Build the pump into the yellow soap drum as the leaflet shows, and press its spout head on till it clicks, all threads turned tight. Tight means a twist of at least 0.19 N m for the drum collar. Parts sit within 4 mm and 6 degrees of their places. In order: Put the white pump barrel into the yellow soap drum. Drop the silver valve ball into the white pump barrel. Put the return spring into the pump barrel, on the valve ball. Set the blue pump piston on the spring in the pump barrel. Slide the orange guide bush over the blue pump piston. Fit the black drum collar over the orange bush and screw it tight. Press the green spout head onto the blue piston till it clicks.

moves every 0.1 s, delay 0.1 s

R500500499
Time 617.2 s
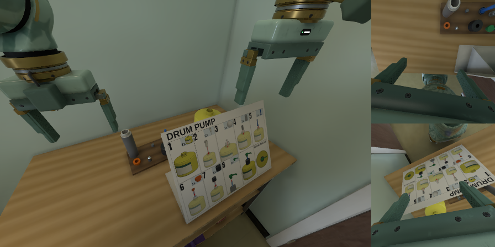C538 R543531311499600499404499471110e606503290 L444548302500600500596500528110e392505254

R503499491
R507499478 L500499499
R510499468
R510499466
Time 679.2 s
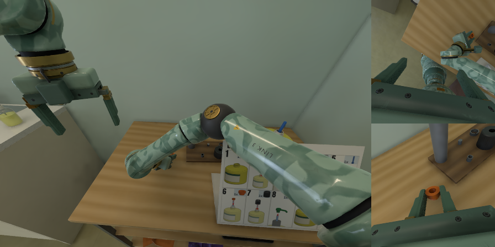C538 R483627347540563566586500448029e521552313 L442549309500600500596500528110e395499254

R500504501501500500500
R502500500
hold
hold
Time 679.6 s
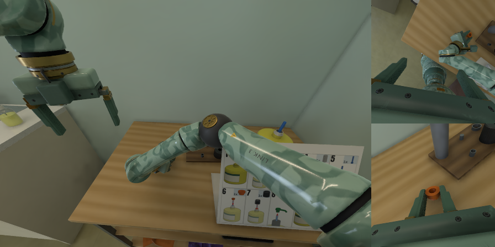C538 R483628348540563567586500448029e521555312 L442549309500600500596500528110e395499254

hold
R501499501
hold
R501499501
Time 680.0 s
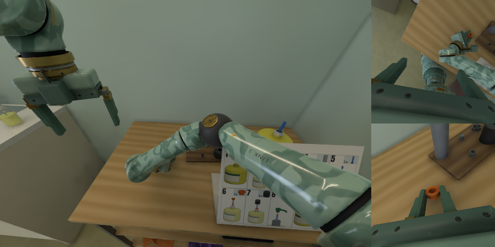C538 R483628348540563567586500448029e521555312 L442549309500600500596500528110e395499254

R501499500
hold
hold
Re495495499
Re488484496
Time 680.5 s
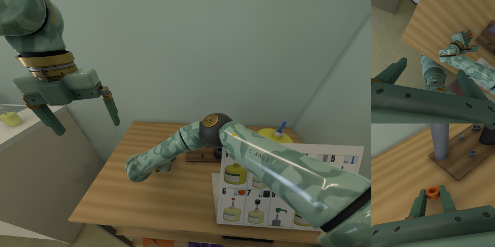C538 R483628348540563567586500448029e521554312 L442549309500600500596500528110e395499254

Re483478493
R501499500500501500500e481477490
Re480478487
Re482481487
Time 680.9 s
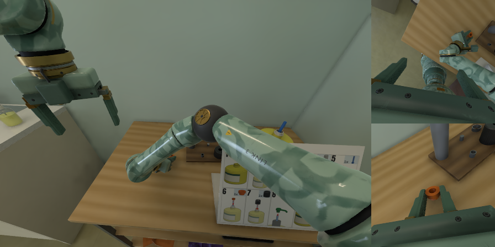C538 R483628348540562567585500448029e513544308 L442549309500600500596500528110e395499254

hold
hold
R501499500
hold
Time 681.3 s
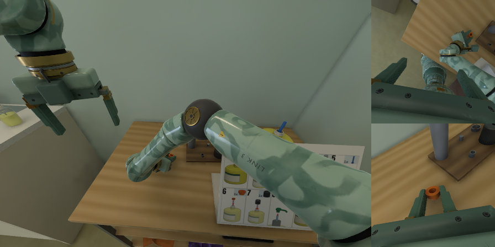C538 R483628348540563567585500448029e511541306 L442549309500600500596500528110e395499254

hold
R499506499
R499512499e503517502
R500515499e507521504
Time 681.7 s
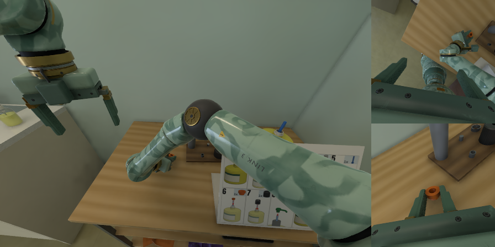C538 R483630348541563566585500448029e511545307 L442549309500600500596500528110e395499254

R501514500e507520504
R500508500e504513502
R500502500500500500517
hold
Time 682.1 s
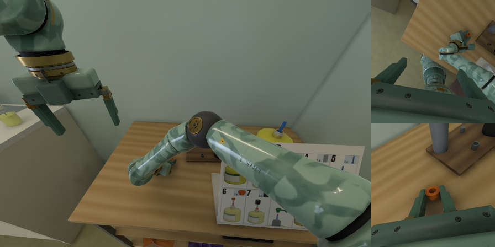C538 R483635348541563566585500448029e513551308 L442549309500600500596500528110e395499254

hold
hold
hold
hold
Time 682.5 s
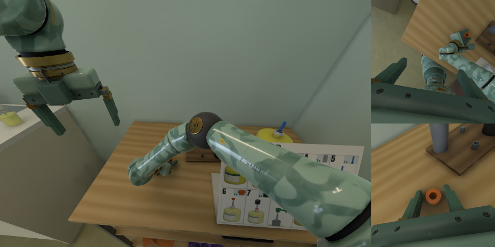C538 R483635348541563566585500448046e513551308 L442549309500600500596500528110e395499254

hold
R500500499497500503500e509500507
R500501498493501507500e518502513
R500501498490502508500e523502514
R500500498489503509500e526503514
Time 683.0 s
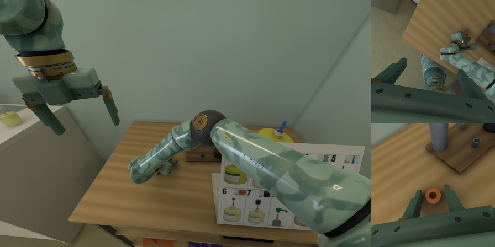C538 R483635348537570561584502447046e519551312 L442549309500600500596500528110e395499254

R499499498489503510500
R499499498489503510500
R500498498489503509500
R500497498489503509500
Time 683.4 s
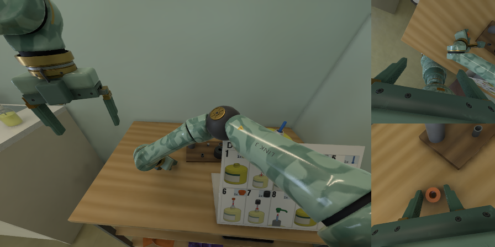C538 R483634347528583547582505442046e529550316 L442549309500600500596500528110e395499254

R500496498489503509500
R500495499488503508500
R500495498488504508500
R499495498488504509500
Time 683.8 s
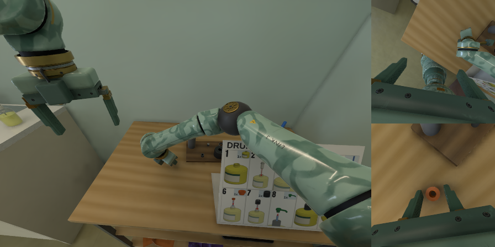C538 R482633347519593531578505438046e537549319 L442549309500600500596500528110e395499254

R500494498488504508500
R500493499488504508500
R500493499488503508500
R500493498489503507506
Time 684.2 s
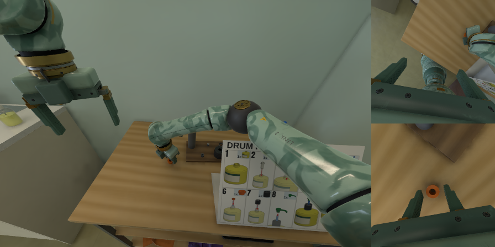C538 R482630346508599513574503433046e544550321 L442549309500600500596500528110e395499254

R500494498491503505500
R500495499493502504500
hold
hold
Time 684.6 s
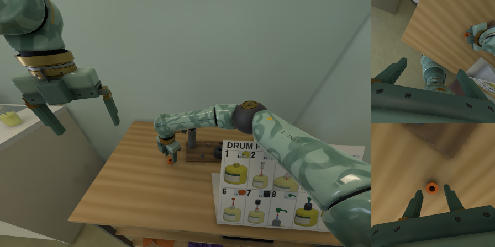C538 R482627346500600501571500430052e546551321 L442549309500600500596500528110e395499254

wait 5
R500500499
hold
hold
hold
R498504499500505500500
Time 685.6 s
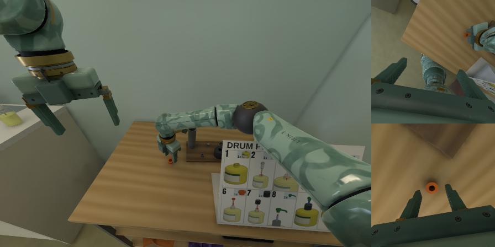C538 R482628346500600501571500430052e546551321 L442549309500600500596500528110e395499254

R497508500500511500500
R498512500500514500500
R499513500500514500500
R500511500501512500500
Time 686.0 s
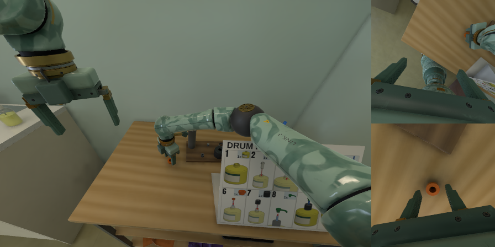C538 R481633346500600500557500418052e544554321 L442549309500600500596500528110e395499254

R500507499501508500500
R500503499500504500500
hold
hold
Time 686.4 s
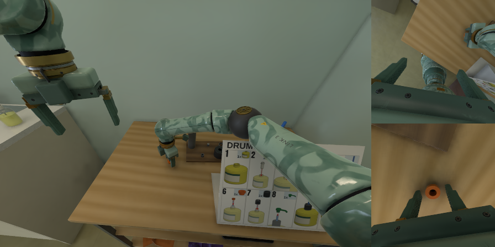C538 R481635346500600500550500414052e543555320 L442549309500600500596500528110e395499254

R500500499500500500472
hold
hold
hold
